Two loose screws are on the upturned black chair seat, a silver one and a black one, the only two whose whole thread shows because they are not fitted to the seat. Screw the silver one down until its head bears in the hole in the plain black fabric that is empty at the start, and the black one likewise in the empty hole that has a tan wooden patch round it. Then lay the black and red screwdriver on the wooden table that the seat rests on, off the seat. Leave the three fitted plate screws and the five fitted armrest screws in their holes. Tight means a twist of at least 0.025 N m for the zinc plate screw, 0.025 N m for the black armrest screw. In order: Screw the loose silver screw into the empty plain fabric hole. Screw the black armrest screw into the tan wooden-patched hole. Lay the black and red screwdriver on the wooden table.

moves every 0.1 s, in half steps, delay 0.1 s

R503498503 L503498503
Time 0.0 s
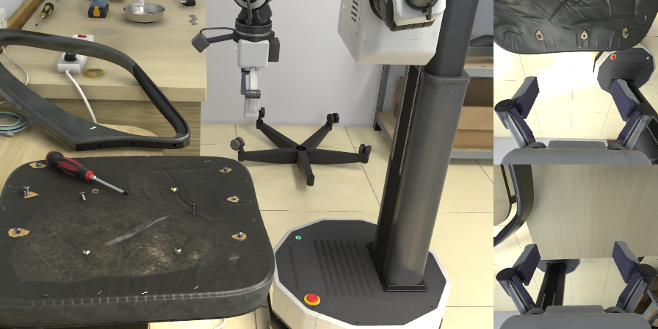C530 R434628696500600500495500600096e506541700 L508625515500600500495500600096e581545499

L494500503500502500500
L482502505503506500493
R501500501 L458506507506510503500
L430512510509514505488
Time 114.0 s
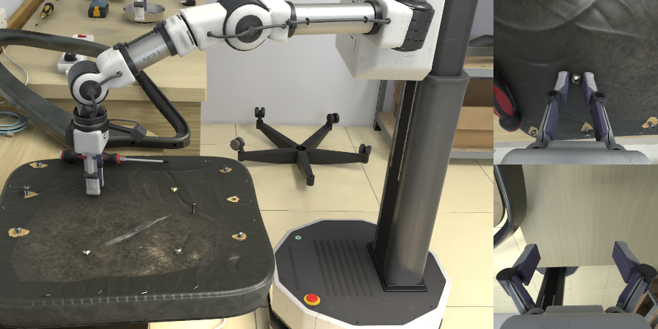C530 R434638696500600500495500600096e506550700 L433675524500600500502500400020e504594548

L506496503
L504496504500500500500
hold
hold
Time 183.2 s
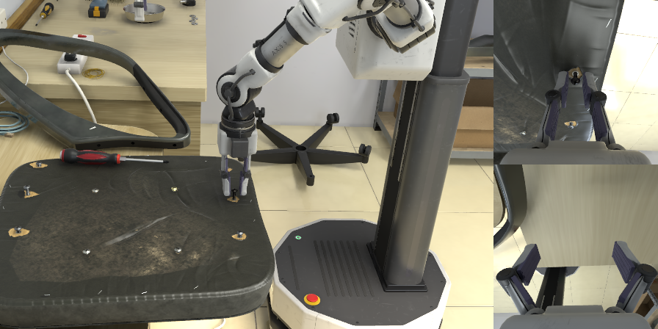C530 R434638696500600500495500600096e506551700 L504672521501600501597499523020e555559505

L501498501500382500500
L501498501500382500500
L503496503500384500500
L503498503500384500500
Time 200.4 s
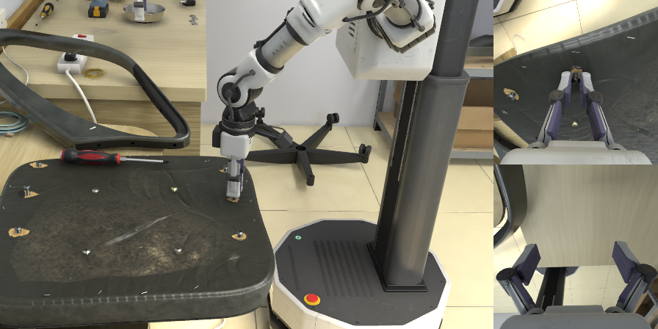C530 R434638696500600500495500600096e506551700 L504672521500600500482500402012e555559505

L503498503500382500500
L501498501500382500500
L501498501500382500500
L503496503500382500500
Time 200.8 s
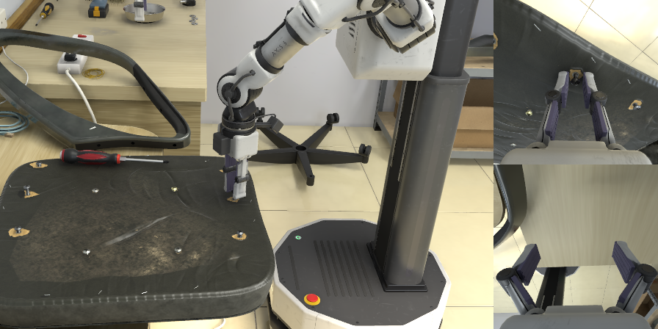C530 R434638696500600500495500600096e506551700 L504672521500600500564500423020e554559505

L504496501500382500500
L503498500500384500500
L501498501500382500500
L503498503499382499500
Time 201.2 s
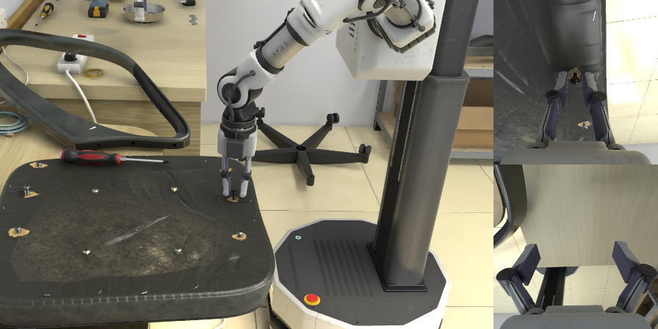C530 R434638696500600500495500600096e506551700 L504672521500600501600500500020e555560504

L503498503499380499500
L503498503500382500500
L501496501501384501500
L503496500500384500500
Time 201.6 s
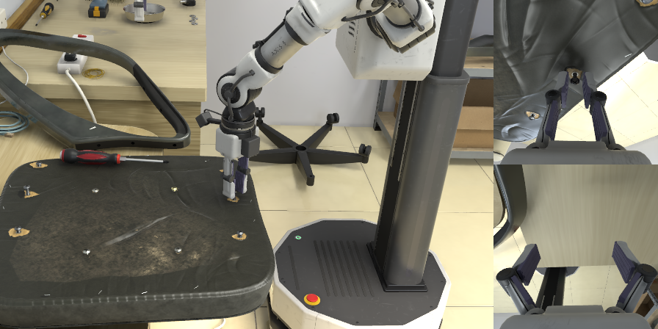C530 R434638696500600500495500600096e506551700 L504672522500600500563499578020e554559505

L504498501500382500500
L503498503500382500500
L503498503500380500500
L501498501500380500500
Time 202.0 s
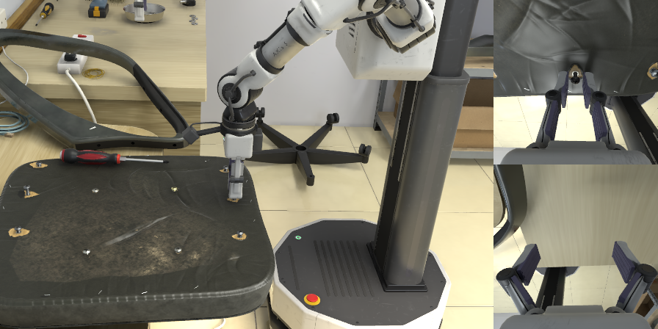C530 R434638696500600500495500600096e506551700 L504672522500600501480499598020e555560504

L503498500500382500500
L504498501500384500500
L503498503500384500500
L503496503500382500500
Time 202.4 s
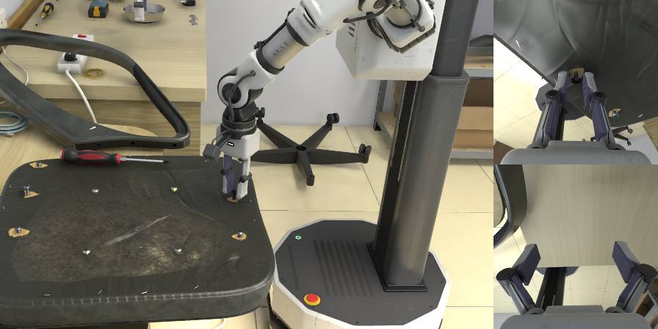C530 R434638696500600500495500600096e506551700 L504672521500600500411500547020e555560504

L501496501500380500500
L501498501499380501500
L504498501499382501500
L504498501500390500500
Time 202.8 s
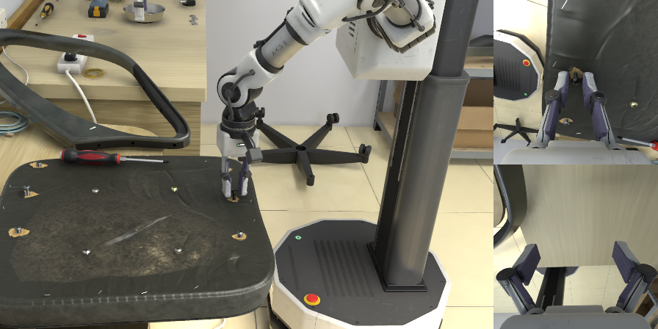C530 R434638696500600500495500600096e506551700 L504672521500600499408500460020e554559505

L501498501500432500500
L501498501500476500500
hold
hold
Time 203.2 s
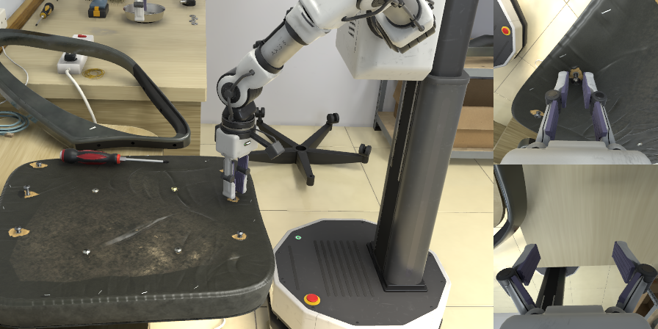C530 R434638696500600500495500600096e506551700 L504672521500600500433500426020e554559505

L503496503499550501488
L503496503499600501500
L503498503500618500500
L504498501500618500500
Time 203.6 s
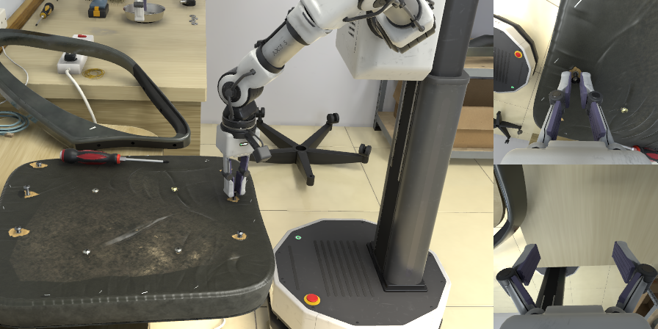C530 R434638696500600500495500600096e506551700 L504672521499600499406499465012e555559505

L504498501500620500500
L504498501500620500496
L503498503499616499500
L503498503499616499500
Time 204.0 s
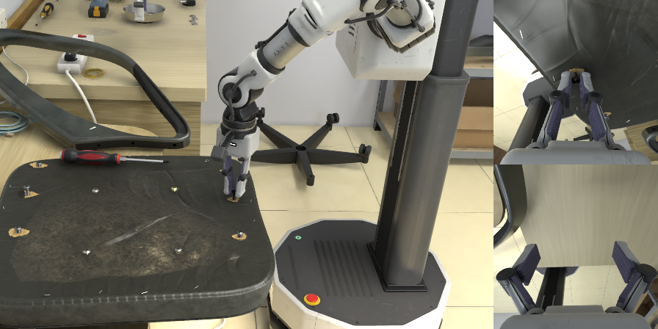C530 R434638696500600500495500600096e506551700 L504672521499600501414499550012e556560504

L503498503500618500500
L504498501500618500500
L504498501500618500500
L504498501499618499500
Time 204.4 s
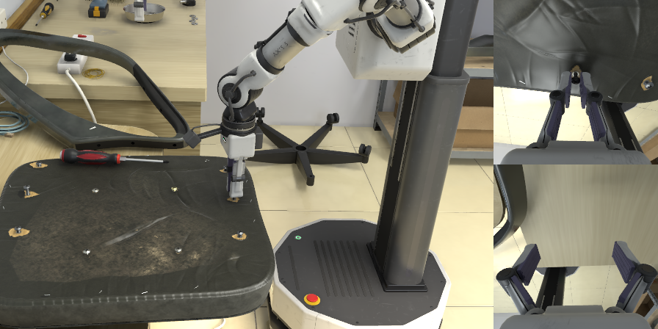C530 R434638696500600500495500600096e506551700 L504672521500600501484499599012e555560504

L503498503499618499500
L503498503500620500500
L504498501500620500500
L504498501499618501500
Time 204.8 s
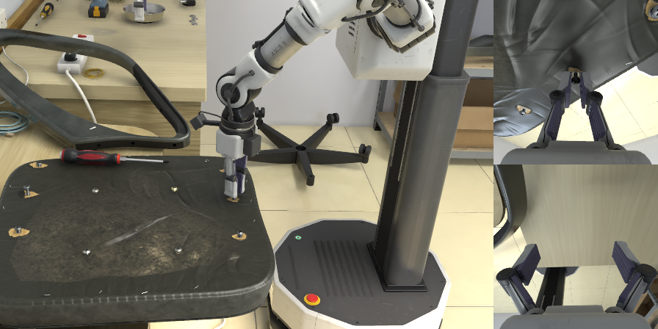C530 R434638696500600500495500600096e506551700 L504672521501600501567499574012e554559505

L504498501500616500500
L504498501500618500500
L504498501500620500500
L504498501500618500500
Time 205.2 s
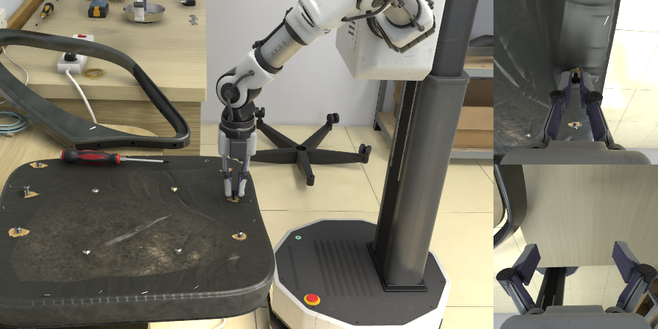C530 R434638696500600500495500600096e506551700 L504672521501600500600499496012e554559505

L504498501500618500500
L504498501499618501500
L504498501499618501500
L504498501500618500500
